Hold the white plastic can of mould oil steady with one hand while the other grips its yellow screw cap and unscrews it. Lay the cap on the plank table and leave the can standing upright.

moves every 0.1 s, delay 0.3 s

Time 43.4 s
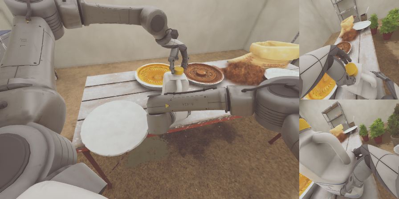C543 R537621366498550586600501502104t508487632i525612634m507611635r489610632e579555298 L535577381514598484426500433049t514480634i526416635m507415635r489457571e426521348

Rt492525501 L500499500t503467490i499515497m499514496r500500497
Rt492525501 L501499500500498500500t502469491r500500497
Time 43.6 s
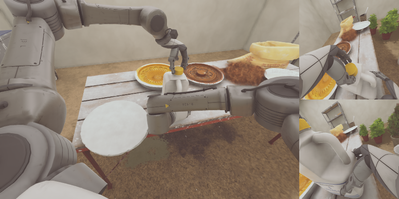C543 R537621366498550586600501502104t508487632i525612634m507611635r489610632e579555299 L535577381514598484426500433047t514480634i526417635m507417635r489457571e426521348

Rt492525501 L501499499500484500500t503467490i498515497m500515496
Rt492525501 L501500497499467500500t503467490r500500497
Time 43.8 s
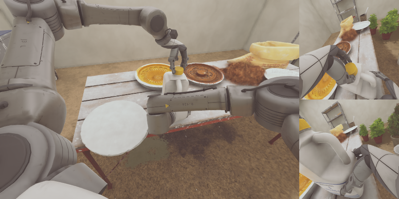C543 R537621366498550586600501502104t508487632i525612634m507611635r489610632e579555299 L535577381515598484426500433040t514477634i525421635m506420634r489456568e426521348

Rt492525501 L501499496500456501500t503467490m500514496r500499497
Rt492525501 L501499497500452501500t503466489
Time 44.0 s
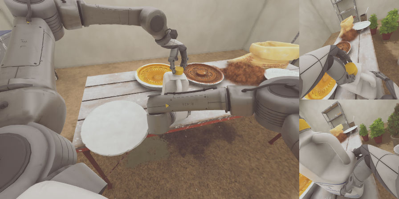C543 R537621366498550586600501502104t508487632i525612634m507611635r489610632e580555299 L535577381515598484429500430040t514477634i526422635m506420634r489456566e427519347

Rt492525501 L502499497501451501500t503467490r500499497
Rt492525501 L502499497501450501500t503468490i499514497m500513496r500499498
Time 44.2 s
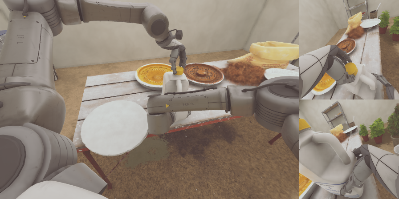C543 R537621366498550586600501502104t508487632i525612634m507611635r489610632e580555299 L535577380519597488452499412040t514477634i525422635m507421634r489456565e431512346

Rt492525501 L502499497501449501500t502469491i499513497r500499498
Rt492525501 L502499497500450501500t502470491m500513497r500499499e559490500
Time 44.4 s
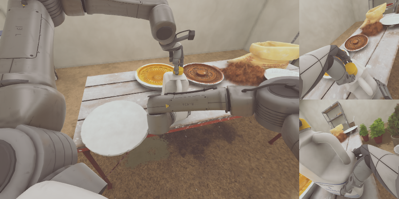C543 R537621366498550586600501502104t508487632i525612634m507610635r489610632e580555299 L535577381522597496486499401040t514477634i525422635m507421634r489455563e439507346

Rt492525501 L502499497500450501500t502470491r500499499
Rt492525501 L502500497500450501500t502470491
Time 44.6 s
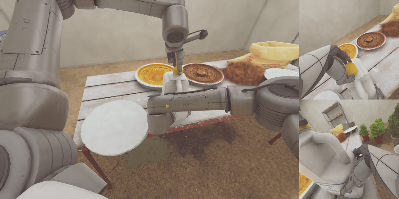C543 R537621366498550586600501502104t508487632i525612634m507611635r489610632e579555299 L535577381522597504523499403040t514477634i526422635m507421634r489455561e450504346

Rt493525501r501493501 L503500497500450501500t502471492m499512497
Rt493525501 L503500497500450501500t502471492i498512497e552506494
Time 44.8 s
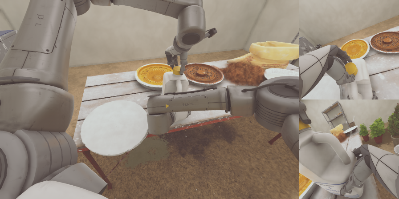C543 R537622366498550586600501502104t508487632i525612634m507611635r489610632e579555299 L535577380519597512557499418040t514477634i526422635m507420634r489454561e461502346

Rt493525501 L503500498500450501500t502472492e550502489
Rt493525501 L503499498500450501500t502472492i498513497m500513496
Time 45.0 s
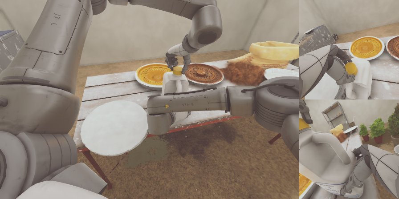C543 R537622366498550586600501502104t508487632i525612634m507611635r489610632e579555299 L535577380513597518583499445040t514477634i526422635m507420635r489454560e472504346

Rt493525501 L502498498500464500500t502471492
Rt493525501 L500496498500484500500t502470491i498515497m500515496
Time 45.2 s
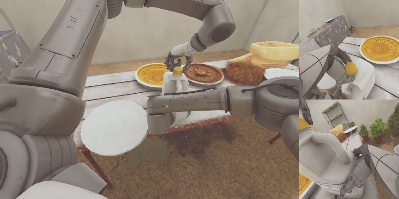C543 R537622366498550586600501502104t508487632i525612634m507611635r490610632e579555299 L535577380505598521598499479040t514476634i526421635m506420635r489454560e482504343

Rt493525501 L500495497500496500500t502470491
Rt493525501 Lt502470491
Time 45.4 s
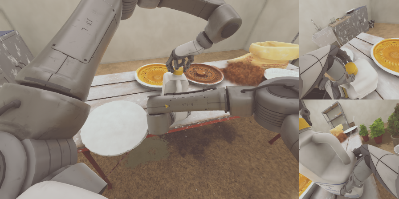C543 R536622366498550586600501502104t508487632i526612634m507611635r490610632e578555299 L535577380497598522599500514040t514476634i526421635m507420635r489454560e487508344

Rt493525501 Lt502471491m500514495
Rt493525501 L500499498t502471492
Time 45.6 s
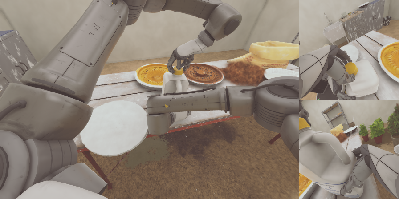C543 R536622366498550586600501502104t508487632i526612634m507611635r490610632e579555298 L535576380495598521598500521040t514476634i526421635m507420635r489454560e488508344

Rt493525501r500492502 Lt502472492i498514497
Rt493525501 L500493498t502472492m499514496e505496495
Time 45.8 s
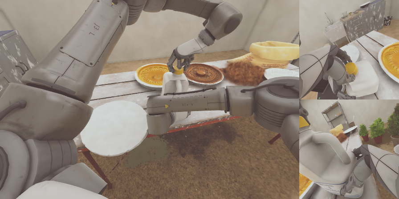C543 R536622366498550586600501502104t508487632i526612634m507611635r490610632e579555299 L535576380495598521598500521040t514476634i526421635m507420635r489454560e488508344

Rt493524501i499476503m499479500r500493501 L500485498t502472492e507489491
Rt496510502i499488503m500489501r500496501 L494481500500497500500t502472492e502489493
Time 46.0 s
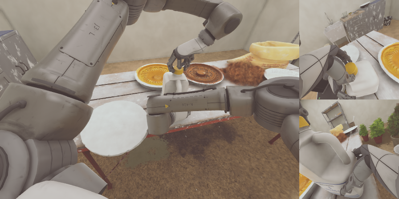C543 R536622366498550586600501502104t508487632i526612634m507611635r490610632e579555298 L535576380495598521598500521040t514476634i526421635m507420635r489454560e488508344

Rt500499500i500500501m500500501r500500499 L485483505500493500500t502472492
Ri500501500m500501500r500501500 L472487512500490500500t502472492
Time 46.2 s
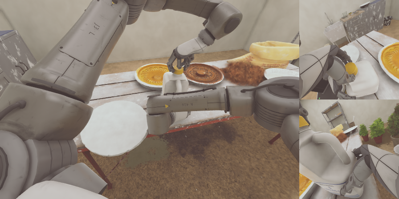C543 R536621366498550586600501502104t508487632i526612634m507611635r490610632e579555298 L535574380495598521598500521040t514476634i526421635m507420635r489454560e488505341

L461489517500488500500t502472492
Rt500502501i500499501m500501500r500502500 L456494519500487500500t502472492
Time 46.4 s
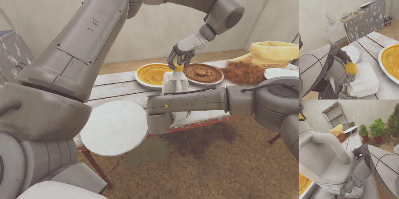C543 R536622366498550586600501502104t508486631i525613634m508611635r490610632e578555299 L533570381495598521597500525040t514476634i526421635m506420635r489454560e486503341

Rt500501500i500500501m500501499r500502499 L454499520501487500500t502472492
Rt500498499i500502500m500505497r500505497 L455505520501487501500t502472492
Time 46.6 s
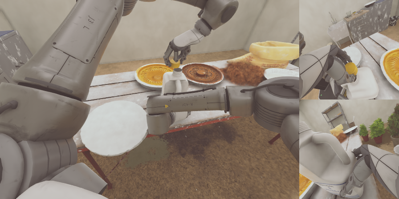C543 R536622366498550586600501502104t508483631i525615633m508612636r490611632e578555299 L526568384493598520595500532040t514476634i526421635m506420635r489454560e480502343

Rt500497498i500503498m499508495r500509495 L457510519500487501500t502472492
Rt500496496i500504496m499511494r499512493 L459518518500487500500t502472492e482514510
